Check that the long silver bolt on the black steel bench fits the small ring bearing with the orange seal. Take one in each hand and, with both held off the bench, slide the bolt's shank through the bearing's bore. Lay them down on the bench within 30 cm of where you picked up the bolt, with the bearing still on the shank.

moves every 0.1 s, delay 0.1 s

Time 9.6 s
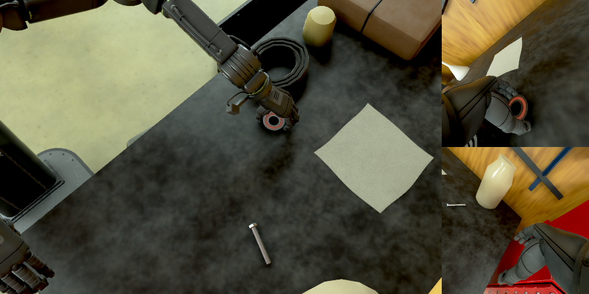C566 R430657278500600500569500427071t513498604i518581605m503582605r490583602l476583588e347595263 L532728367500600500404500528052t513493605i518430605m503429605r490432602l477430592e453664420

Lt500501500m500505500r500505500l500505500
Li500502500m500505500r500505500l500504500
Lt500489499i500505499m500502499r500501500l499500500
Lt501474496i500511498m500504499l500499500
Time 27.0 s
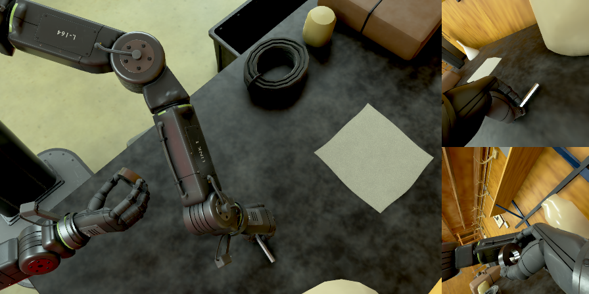C566 R459680313552500585577458453044t513508605i518565605m503566605r490560602l477561591e349700264 L519728299502600492403500477008t516469604i518447607m503451605r489456603l485469583e463660362

Rm501490498
L497495502
L494487504499501500500
L489476509499503500500
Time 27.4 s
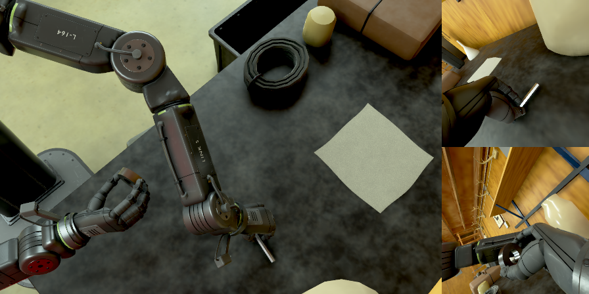C566 R459680313552500585577458453045t513508605i518565605m503566605r489560602l477561591e349700264 L519727299502600492403500477008t516469604i518447607m503451605r489456603l485469583e463660363

L483465515500506500500e507477531
L477458522500511500500
L473455527500516500500
L469455532500520501500
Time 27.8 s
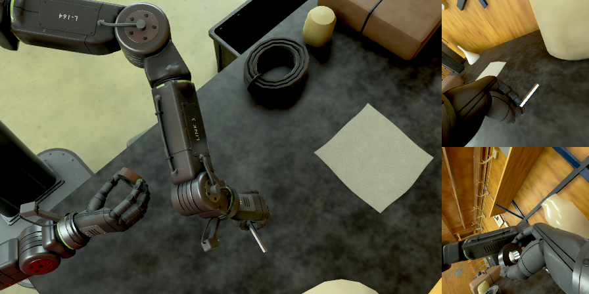C566 R459680313552500585577457453045t513508605i518565605m503566605r489560602l477561591e349700264 L514716304502600491401501485008t516469604i518447607m503451605r489456603l485469583e465654372

L467456535500523501500
L464458536500526501500
L463460537499528501500
L462461537499530501500
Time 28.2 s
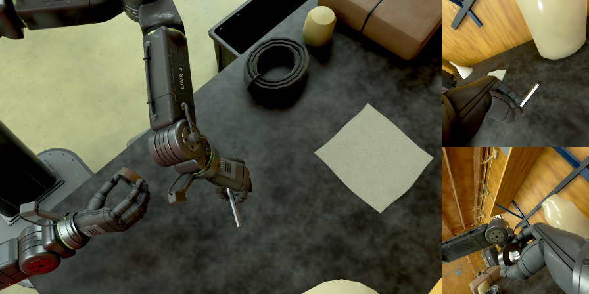C566 R459680313552500585577457453045t513508605i518565605m503566605r489560602l477561591e349700264 L503702315499600490401501511008t516469604i518447607m503451605r489456603l485469583e465647394

L460462537499531501500
L458464536500532501500
L456465534500533501500
L456467529500532501500
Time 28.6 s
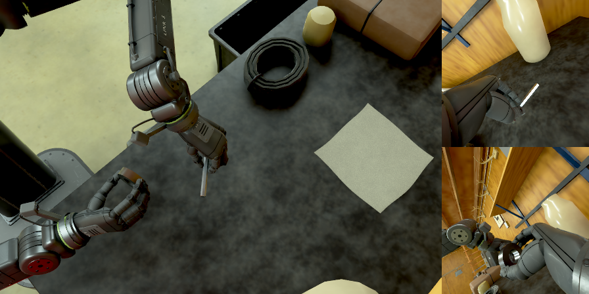C566 R459680313552500585577457453045t513508605i518565605m503566605r489560602l477561591e349700264 L491690327496599490411500545008t516469604i518447607m503451605r489456603l485469583e458646415

L458471523499530501500
L461476513499526501500
L466483503500520501500
L473488496500514501500
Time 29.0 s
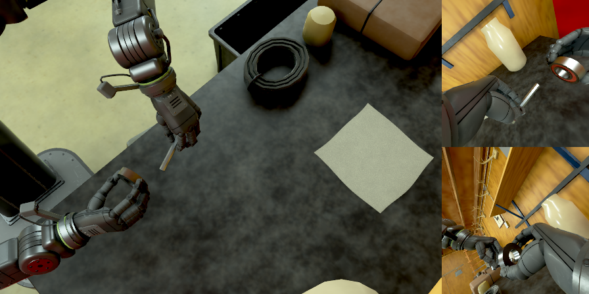C566 R459680313552500585577457453045t513508605i518565605m503566605r489560602l477561591e349700264 L477681335492599492430501571008t516469604i518447607m503451605r489456603l485469583e449646428

L481493492
L488496492
L493498495
Rt500526496
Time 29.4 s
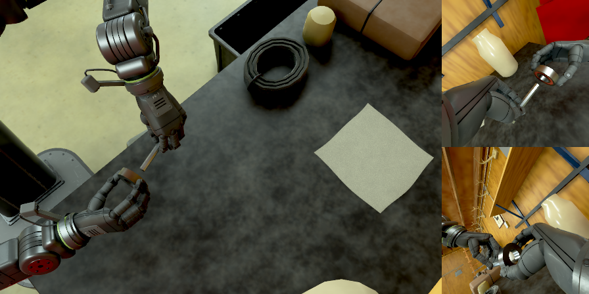C566 R459680313552500585577458453045t513508605i518565605m503566605r489560602l477561591e349700264 L472679332491599493436500577008t516469604i518447607m503451605r489456603l485469583e449646428

hold
hold
Rt500528495i499487498
Rt501531493i499485497m501489497r501497499
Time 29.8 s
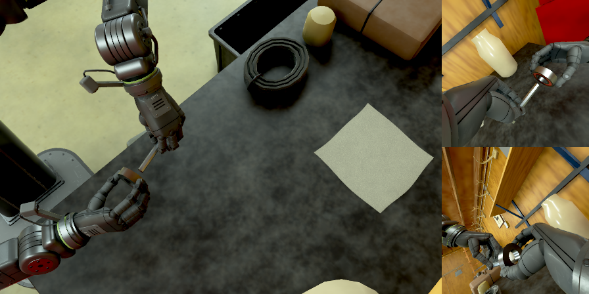C566 R459680313552500585577458453045t512508605i518565605m503566605r489560602l477561591e349700264 L471679332491599493436500577008t516469604i518447607m503451605r489456603l485469583e449646428

Rt502535491i499484496m501488497r501496499
Rt502536491i499483496
Rm500487497
hold
Rt501528495i499487498m500490498r501497500
Rt501526495i499488498
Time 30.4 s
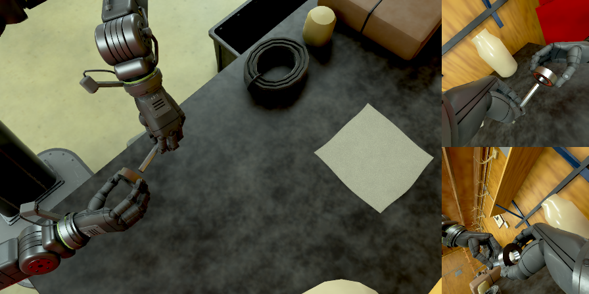C566 R459680313552500585577458453044t512508605i517565605m503566605r489560602l477561591e349700264 L471679332491599493436500577008t516469604i518447607m503451605r489456603l485469583e449646428

hold
hold
R500499502501499500500
R502500503502499499500
R503500504
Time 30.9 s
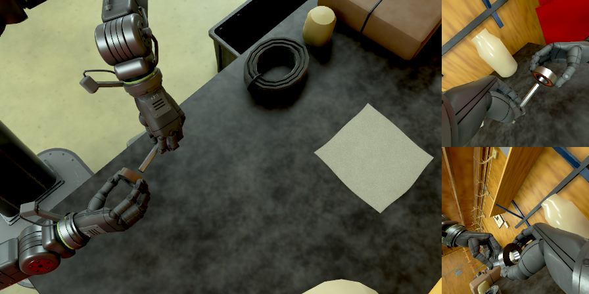C566 R459680313552500585577458453045t512508605i517565605m503566606r490561603l477561591e349700264 L471679332491599493436500577008t516469604i518447607m503451605r489456603l485469583e449646428

R502499505
R501499505
R501499504e505498501
R501499504e505497500
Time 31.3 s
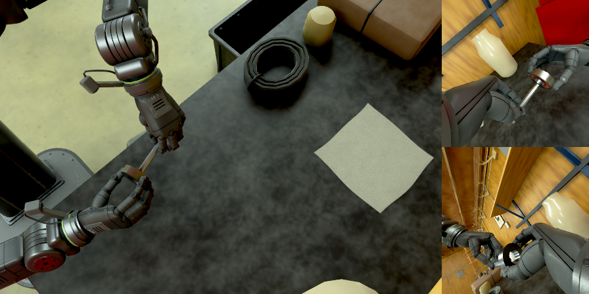C566 R461680315551498586577458453045t512508605i517565605m503566606r490561603l477561591e351700265 L471679332491599493436500577008t516469604i518447607m503451605r489456603l485469583e449646428

R501499504
R501499504
R501498505
R501498506
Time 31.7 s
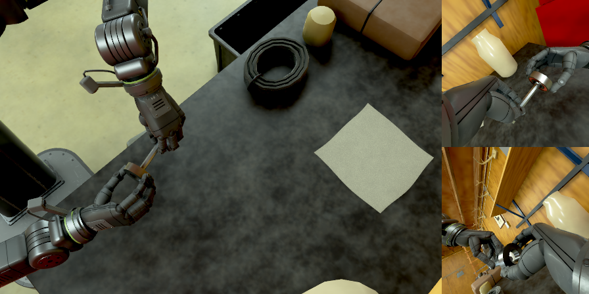C566 R462680316551498586577458453045t512508605i517565605m503566606r490561603l477561591e352699266 L471679332491599493436500577008t516469604i518447607m503451605r489456603l485469583e449646428

R502498506
R502499506
R502499506
R502499506
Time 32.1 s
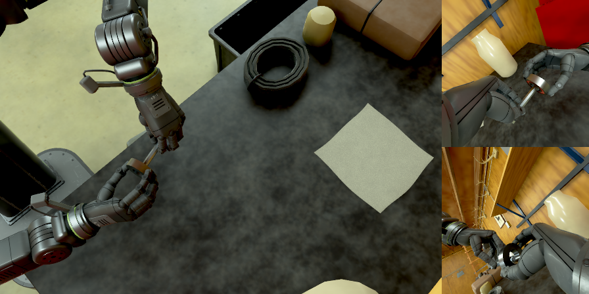C566 R463680318551498586577458453045t512508605i517565605m503566606r490561603l477561591e353699267 L471679332491599493436500577008t516469604i518447607m503451605r489456603l485469583e449646428

R502499507e506498504
R502499507e506497503
R502499507
R502499506
